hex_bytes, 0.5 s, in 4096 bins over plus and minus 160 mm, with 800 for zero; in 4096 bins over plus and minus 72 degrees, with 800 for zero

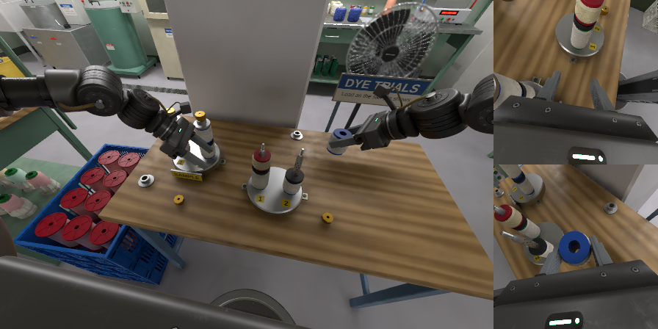R 269 360 415, -53 71 47, 66 0 75, 51. L -122 406 386, 68 73 -7, -10 0 -99, 56. Base. Head 11 49. Camera 559, 0 75 66, 100 0 0

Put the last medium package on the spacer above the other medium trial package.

BE24106748008008008FE2F48165578507CA79A7D2800800800800800
